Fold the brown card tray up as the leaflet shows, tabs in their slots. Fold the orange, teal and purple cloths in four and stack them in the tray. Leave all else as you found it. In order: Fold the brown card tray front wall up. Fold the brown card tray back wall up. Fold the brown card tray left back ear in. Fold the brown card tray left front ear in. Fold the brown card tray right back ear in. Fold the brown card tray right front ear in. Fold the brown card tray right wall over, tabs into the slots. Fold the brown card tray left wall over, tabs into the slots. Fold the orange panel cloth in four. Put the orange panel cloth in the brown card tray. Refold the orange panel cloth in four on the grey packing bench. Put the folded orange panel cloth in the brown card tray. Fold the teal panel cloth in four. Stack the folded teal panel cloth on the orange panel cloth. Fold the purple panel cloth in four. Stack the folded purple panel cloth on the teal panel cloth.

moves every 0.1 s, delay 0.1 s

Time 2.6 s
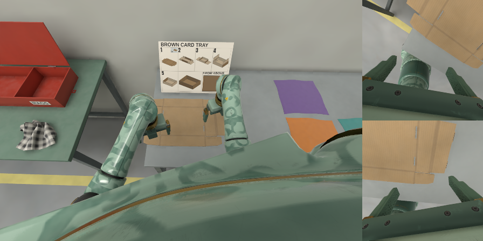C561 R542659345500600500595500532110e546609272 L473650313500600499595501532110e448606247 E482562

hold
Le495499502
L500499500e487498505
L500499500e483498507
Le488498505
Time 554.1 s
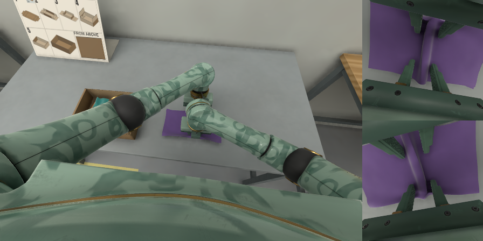C563 R515651318501599516599501490035e577597271 L516653334497597475401499511035e467581299 E507563

hold
L499504499500500500500
hold
R500503500500500500494 L499503499499500500494
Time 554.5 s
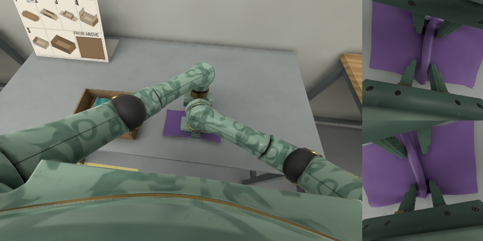C563 R515651318501599516599501490030e577597271 L516653334497597475401499510030e467581299 E507563

hold
hold
hold
R501503500500500500494 L499504499500500500494
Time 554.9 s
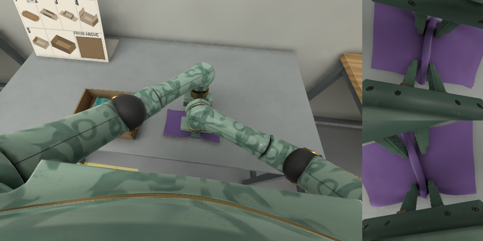C563 R515651318501599516599501490024e577597271 L516653334497597475401499510024e468581299 E507563

hold
hold
L498503499
R500503499500500499493 L498503499500500501494
hold
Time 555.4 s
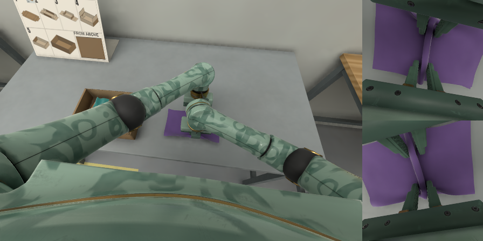C563 R515651318501599516600501490019e577597271 L516653334497597475401499510019e467581299 E507563

L499504499
hold
R501504500499500500493 L498503499499500500493
R501503500499500500493 L498503499499500500493
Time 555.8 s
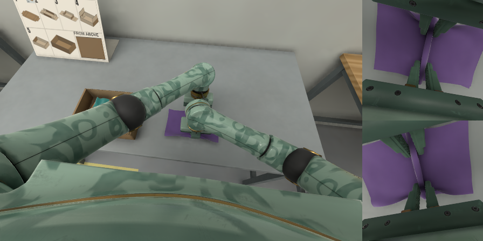C563 R515651318502599517600500490013e577597271 L516653334496597475401499510014e468581299 E507563

R501503500500500500495
R500503500500500500495
R501503499500500500495
L499504499
hold
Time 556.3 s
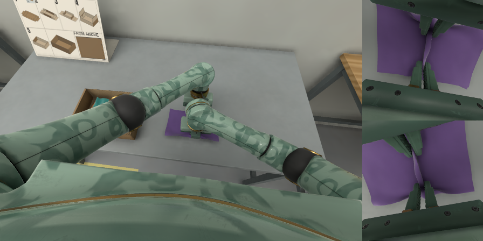C563 R515651318501599516600500490011e577597271 L516653334497597474401499511006e467581299 E507563

R500504500
L498503499
hold
R501503499
hold
L499504499
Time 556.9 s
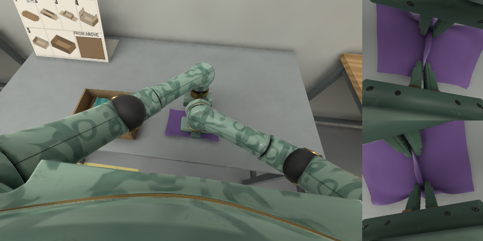C563 R515651318501599516600501490011e577597271 L516653334497597475401499511006e467581299 E507563

hold
hold
L499503500
hold
R500504500
hold
R501503500 L499504499
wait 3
L499503499
hold
hold
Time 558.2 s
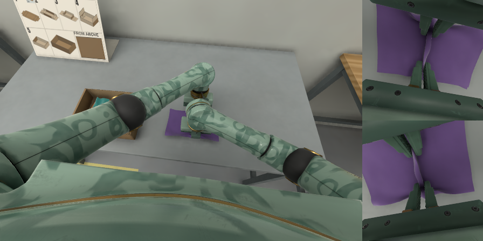C563 R515651318501599516600501490011e577597271 L516653334497597475401499511006e468581299 E507563

L499504499
hold
hold
L499503499
hold
hold
L499504499
hold
hold
L499503500
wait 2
L499504499
hold
R500504500
L499503499
R501503499
hold
L499504499
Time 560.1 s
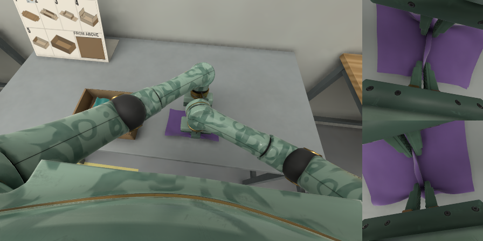C563 R515651318501599516600500490011e577597271 L516653334496597475401499511006e468581299 E507563

hold
hold
R500504500 L499503500
hold
hold
R501503499 L499504499
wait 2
L499503499
R500503500
hold
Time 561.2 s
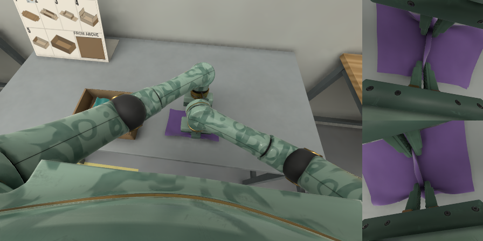C563 R515651318501599516600500490011e577597271 L516653334496597474401499511006e468581299 E507563

hold
L499503500500500500497
hold
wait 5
R501497500 L499497499
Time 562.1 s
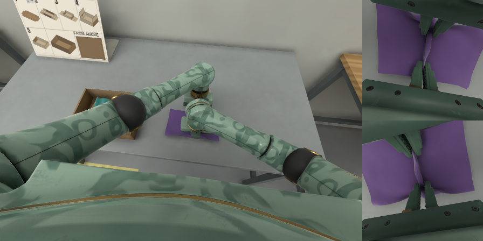C563 R515651318501599516600500490011e577597271 L516653334497597475401499511005e468581299 E507563

R501491500 L499491499500499500500
R500487500 L499487500
R500486499 L499486499
R500486499 L500486499
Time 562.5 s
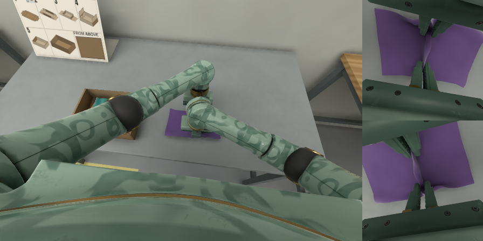C563 R515648318501599516600501490011e577597271 L515649333497597475400499510005e465582299 E507563

R500486500 L499486500
R500485500 L500486500
R500486500 L500486499500500499500
R500486500 L500486499
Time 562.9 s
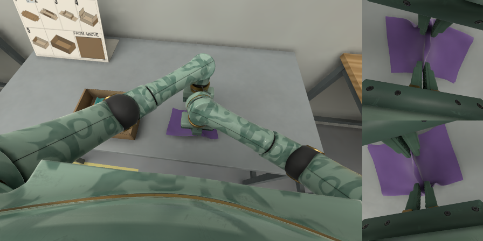C563 R516642318501599516600501490011e578596272 L515643333497597475400499510005e463582300 E507563

R500487500 L500488499
R500492500 L500492500
hold
hold
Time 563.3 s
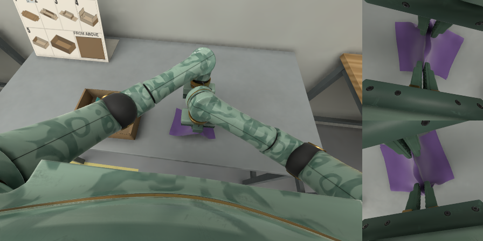C563 R516637318501599516600500490011e578595274 L516638333498597475400500510005e462582301 E507563

hold
R500486500 L500487500
R500474500 L501474500
R501471500 L501470500
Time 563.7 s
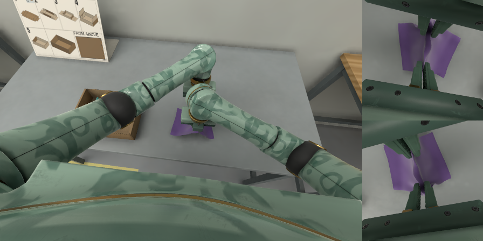C563 R516632318501599516600501490011e578595275 L516634334498597475400500510005e461582301 E507563

R503474500 L501473499
R503477500 L502477500
R503481500 L503481499
R504484500 L504484499
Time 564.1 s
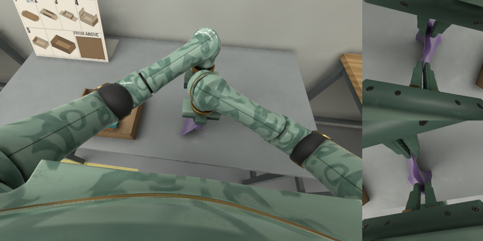C563 R517622318501599516600501490011e579590280 L517623334498597475400500510005e460578304 E507563

R506487500 L505487499
R507488499e512485510 L507488499
R509490499e514484510 L508490498
R510492498e512490505 L510492498
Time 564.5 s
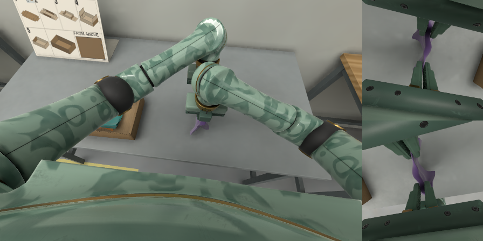C563 R519616318501599517600501490011e583585284 L519618333498597475400500510005e461574307 E507563

R510495498e510495500 L511494498
R507497499e506497499
Re502499500
L500500499
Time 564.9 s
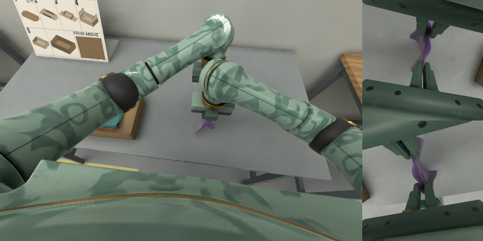C563 R523614317501599516600501490011e587582285 L522616333498597475400500510005e464572307 E507563

hold
hold
hold
hold
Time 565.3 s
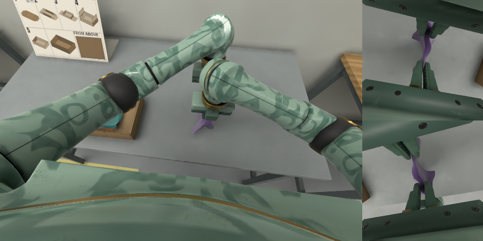C563 R523614317501599516600501490011e588582285 L522616333498597475400500510005e464572307 E507563

hold
hold
hold
R496505500499500498500 L497505501499500498500
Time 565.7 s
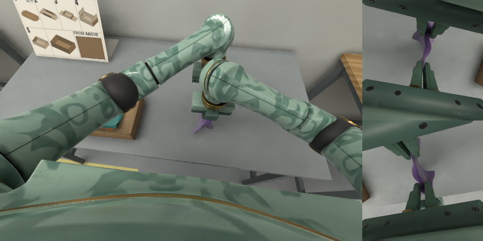C563 R523614317501599516600501490011e588582285 L522616333498597475400500510005e464572307 E507563

R492511501499500496500 L494510502499500496500
R490512502500500495500 L491511502499500496500
R490509502500500495500 L491510502500500496500
R490508501500500496500 L490509501500500496500
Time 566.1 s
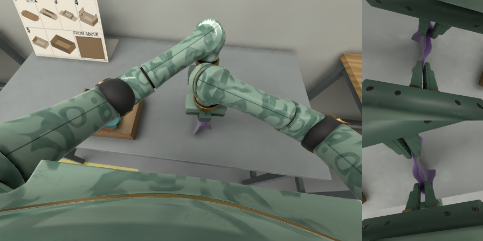C563 R520618318507599515599494490011e583582286 L520620334503596473401505510005e462575306 E507563

R489507501500500496500 L489507501500500496500
R487506501499500496500e486492510 L488506501499500496500
R487505501499500497500e486491510 L487506501499500497500
R487505501500500497500 L486505501499500497500
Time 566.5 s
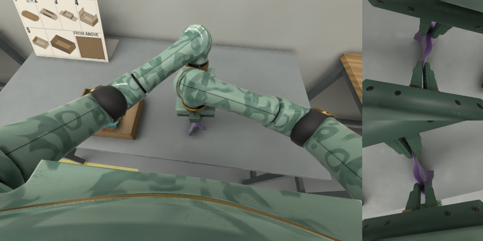C563 R514622319513598514599488490011e576581290 L515623334509596473401512510005e456580304 E507563

R486504500500500497500 L485504501500500497500
R484502501500500497500 L484503501500500497500
R485501502500500497500 L484502502500500497500
R491501501 L490501501499500498500
